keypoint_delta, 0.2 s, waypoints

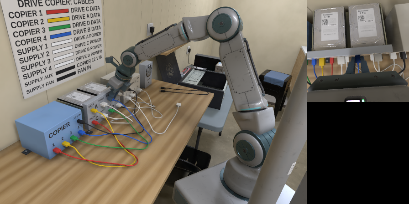R -157 448 871, -40 90 19, 43 0 90, 15. Base. Camera 548, 3 47 88, 100 -6 0

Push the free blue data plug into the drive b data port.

R500500501502498515489498488 B500500500
